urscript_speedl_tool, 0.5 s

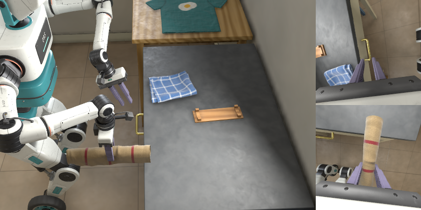R -196 1112 823, 0 100 0, 1 0 -100, 41. L -162 1159 1146, 37 92 -9, -93 37 -2, 29. Base. Camera 1962, -1 72 70, 100 1 0

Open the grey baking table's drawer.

speedl(in_tool([0.000, 0.000, 0.000, 0.00, 0.00, 0.00]), a=5) # right
rq_move(193) # right
speedl(in_tool([0.042, 0.012, 0.161, -0.01, 0.00, 0.00]), a=5) # left
rq_move(197) # left
set_base([0.000, 0.000, 0.000])
